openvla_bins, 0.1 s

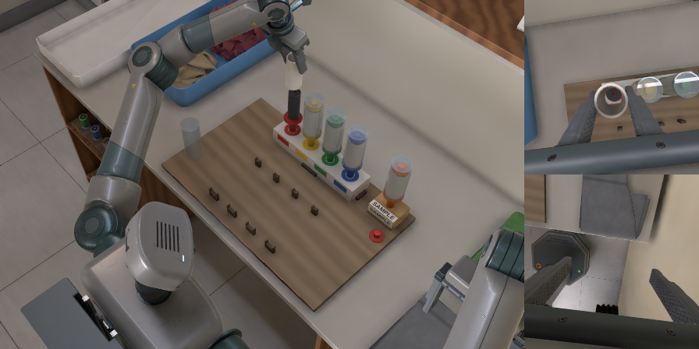R 345 273 1027, 0 60 80, 68 59 -45, 128. L 91 -303 1633, 25 40 88, 68 58 -45, 45. Base. Camera 1461, 0 -60 -80

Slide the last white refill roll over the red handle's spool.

128 128 128 128 128 128 255 128 129 130 128 129 129 86 128 128 128
